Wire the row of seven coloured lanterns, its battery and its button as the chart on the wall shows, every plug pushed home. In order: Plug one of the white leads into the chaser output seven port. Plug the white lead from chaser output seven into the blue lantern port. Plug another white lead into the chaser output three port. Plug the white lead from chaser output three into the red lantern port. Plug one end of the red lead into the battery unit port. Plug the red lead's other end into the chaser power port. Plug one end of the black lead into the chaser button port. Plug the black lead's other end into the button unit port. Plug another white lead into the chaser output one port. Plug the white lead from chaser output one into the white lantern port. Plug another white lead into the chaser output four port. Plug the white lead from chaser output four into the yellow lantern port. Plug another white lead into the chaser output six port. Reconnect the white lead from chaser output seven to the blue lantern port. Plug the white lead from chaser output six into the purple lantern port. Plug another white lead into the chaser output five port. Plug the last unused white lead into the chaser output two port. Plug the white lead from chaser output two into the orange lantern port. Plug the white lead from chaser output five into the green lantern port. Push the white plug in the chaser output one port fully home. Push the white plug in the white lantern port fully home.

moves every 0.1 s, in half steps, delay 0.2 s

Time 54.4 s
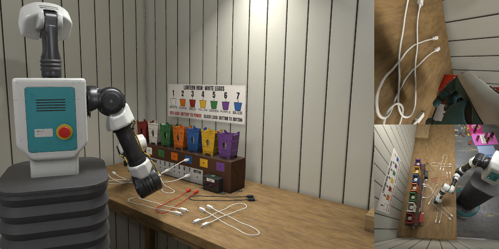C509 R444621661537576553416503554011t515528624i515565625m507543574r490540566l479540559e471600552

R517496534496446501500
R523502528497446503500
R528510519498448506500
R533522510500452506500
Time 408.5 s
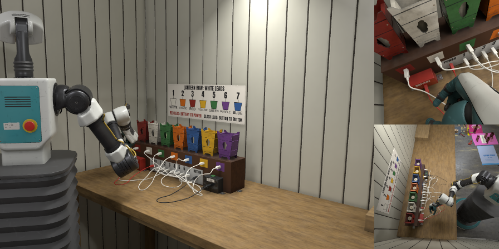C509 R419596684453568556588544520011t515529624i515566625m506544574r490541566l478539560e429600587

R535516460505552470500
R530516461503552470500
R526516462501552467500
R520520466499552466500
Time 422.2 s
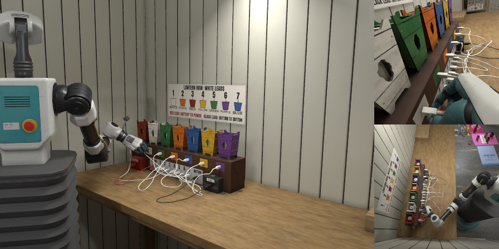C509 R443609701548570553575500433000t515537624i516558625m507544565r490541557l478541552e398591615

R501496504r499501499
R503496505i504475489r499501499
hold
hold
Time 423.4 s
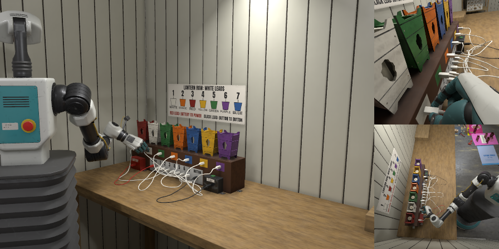C509 R443609702548570553574500433000t513539623i517559626m507545563r490543556l478542551e398590617

hold
R502498513
R502498515t509522491i504474488
hold
R502498513502498501500
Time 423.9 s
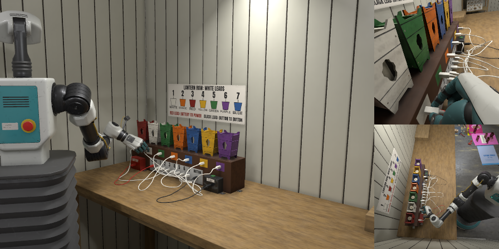C509 R443609703548570553574499433000t513539623i517559626m507545563r490543556l478542551e398589617

hold
hold
R501498502t507516494i504480492
R499496496500500500500t502506498i501493498
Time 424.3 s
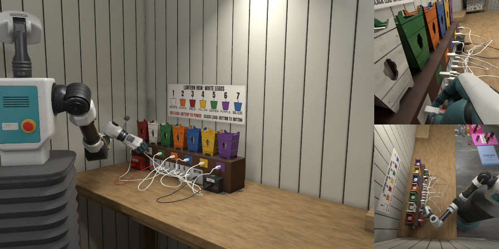C509 R443609703548570553574500433000t513539623i516559626m507545563r490543556l478542551e398589618

R499496498t499499500i499501500
Rt499498500i499504500
R498496499t500496500i499505500
R498494499t501492500i499506499m500498503r500498504l501498503
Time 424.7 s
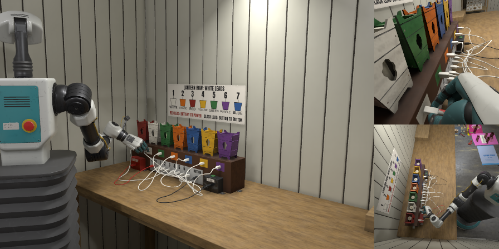C509 R443609703548570553574500433002t513537624i515561626m507545563r490543556l478542551e398590617

R491482489i499503499m500499504r500499504l500499503
R481470478i500501500m499500505r500498507l500498506
R477460470502498501500i500499500m499500504r500500504l500499504
R480452469503496503500t501499501m500498505r500500503l500500503
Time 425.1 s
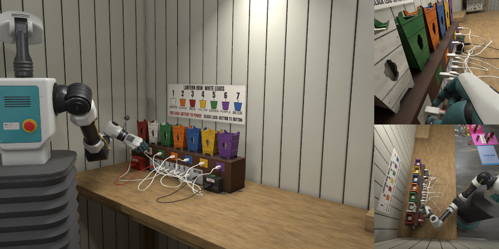C509 R442607702548570553574500433011t514529624i515566625m507544566r490542559l478540554e397591616

R490454462505484512500m500498504r500500502l501500502
R502460459508472521500m500499503r500500502
R507472454509464526500
R506482452511458526500m500501502r500499501l500500501
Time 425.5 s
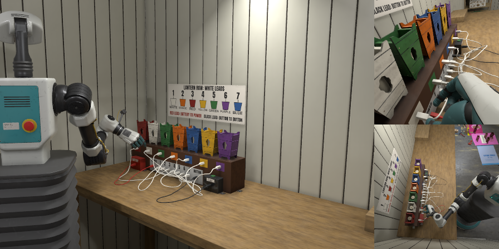C509 R438598695538571559580507440011t515528625i515566625m506542572r490541564l478539558e401596608

R500488450509454526500r500499501
R494492450507454525500
R487492452504456522500m500501501
R480492455501458517500
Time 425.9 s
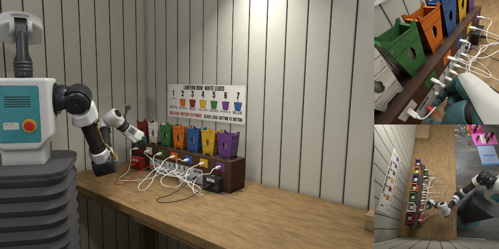C509 R438595685503571571591527469011t515528625i515566625m506543573r490540566l478539559e420602592

R476492462499464512500
R477492470497472510500
R482494482496482507500
hold
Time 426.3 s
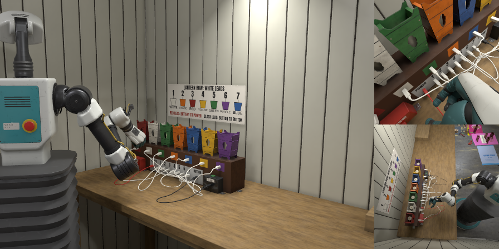C509 R434594676474569568592538496012t515528625i515566625m507543574r490540566l478539559e444594579

hold
hold
R498498501
hold
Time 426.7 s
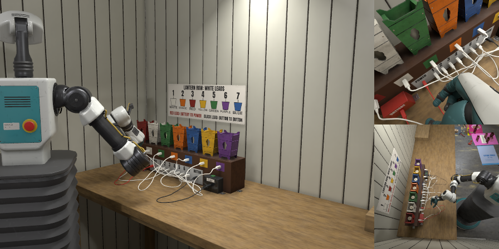C509 R432594674469569565592540501012t515528625i515566625m507543574r490540566l478539559e448592578

hold
hold
hold
hold
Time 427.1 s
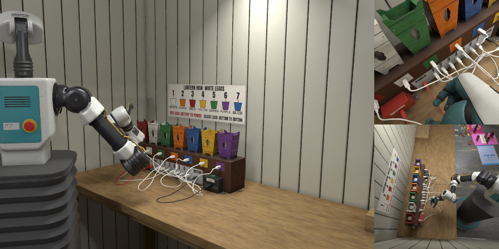C509 R432594674469569565592540501012t515528625i515566625m507543574r490540566l478539559e448592578

hold
hold
hold
hold
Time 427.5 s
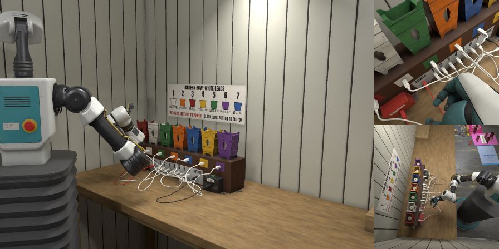C509 R432594674469569565592540500012t515528625i515566625m507543574r490540566l478539559e448592578

hold
hold
hold
hold
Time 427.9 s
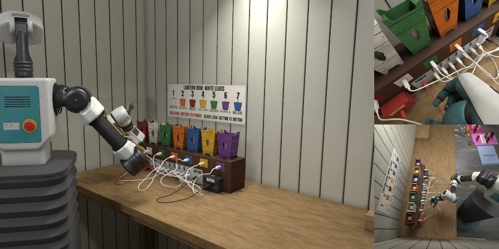C509 R432594674469569565592540500012t515528625i515566625m507543574r490540566l478539559e448592578

done
